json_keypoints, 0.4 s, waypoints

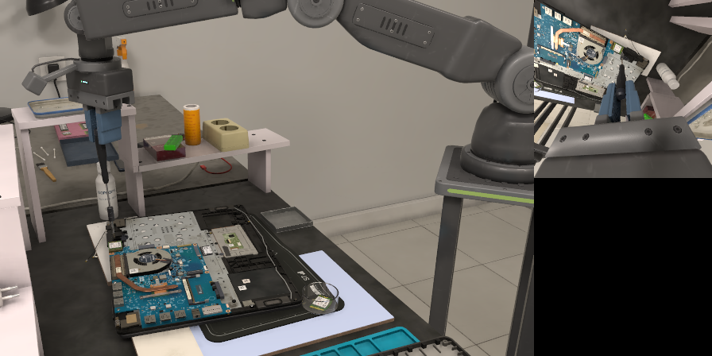R 597 184 214, 1 0 -100, 97 -26 0, 13. Camera 42 901 477, 34 -87 -36, -93 -36 0
{"arm": {"points": [596.1, 183.9, 334.3, 581.0, 188.6, 214.2, 612.5, 180.1, 214.4]}}

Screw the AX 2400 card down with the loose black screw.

{"arm": {"points": [600.6, 185.1, 334.5, 590.2, 177.7, 214.4, 611.9, 193.4, 214.5]}}
